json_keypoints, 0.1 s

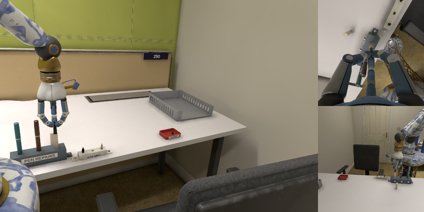R 471 -1 141, 2 0 -100, -92 -39 -2, 5, tips 0 -9 147, 9 5 146, -9 6 146. Base. Camera -268 -325 495, 94 -4 -34, -1 -100 9
{"arm": {"points": [467.8, -0.8, 261.0, 481.9, 3.6, 141.3, 459.2, -5.9, 140.8], "thumb": [0.0, -9.3, 146.7], "index": [9.3, 5.2, 146.4], "middle": [-9.3, 5.8, 145.8]}, "base": [0.0, 0.0, 0.000]}

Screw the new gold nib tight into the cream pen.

{"arm": {"points": [467.0, -0.2, 259.8, 481.3, 4.6, 140.0, 456.1, -4.9, 139.6], "thumb": [0.0, -9.7, 146.4], "index": [10.3, 7.2, 146.4], "middle": [-11.3, 6.9, 145.8]}, "base": [0.0, 0.1, 0.000]}
